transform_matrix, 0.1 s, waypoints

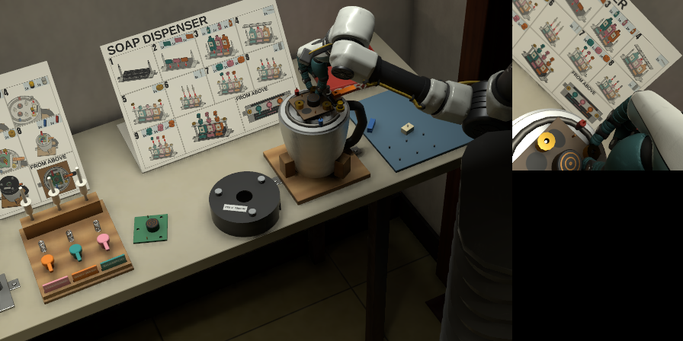R 454 -382 1004, 1 1 -100, 75 -67 0, 6, tips 15 32 124, 16 61 125, 7 44 74, -10 40 66, -21 39 60. Base. Camera 206 1011 2150, 19 -69 -70, -98 -20 -7
matrix: 0.667 0.745 0.013 0.454 0.745 -0.667 0.009 -0.382 0.015 0.004 -1.000 1.004; gripper: 0.006; thumb: 0.015 0.032 0.124; index: 0.016 0.061 0.125; middle: 0.007 0.044 0.074; ring: -0.010 0.040 0.066; little: -0.021 0.039 0.060
base: 0.000 0.000 0.000

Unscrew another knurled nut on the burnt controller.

matrix: 0.692 0.722 -0.003 0.454 0.722 -0.692 0.000 -0.382 -0.002 -0.002 -1.000 1.002; gripper: 0.000; thumb: 0.016 0.038 0.122; index: 0.016 0.056 0.123; middle: 0.006 0.043 0.072; ring: -0.010 0.040 0.064; little: -0.021 0.039 0.059
